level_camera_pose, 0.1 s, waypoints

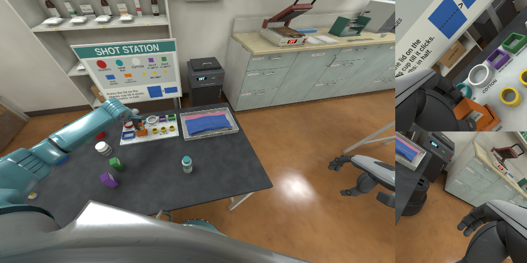R 435 405 139, 0 100 0, 23 0 97, 62, tips 15 8 124, 21 86 125, 4 85 125. L -312 527 462, -3 100 -4, 20 -4 -98, 20, tips 16 -29 124, 21 -63 126, 4 -64 126. Base. Camera 608, 0 78 63, 100 0 0
R609601285500600500523500597062t500500500i500500500m500500500 L422632365497600496520496402020t500500500i500500500m500500500 B500500500

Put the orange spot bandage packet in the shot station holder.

R609601285500600501522499598063 L422632365494600496519497402006t501493499i500506499m500502499
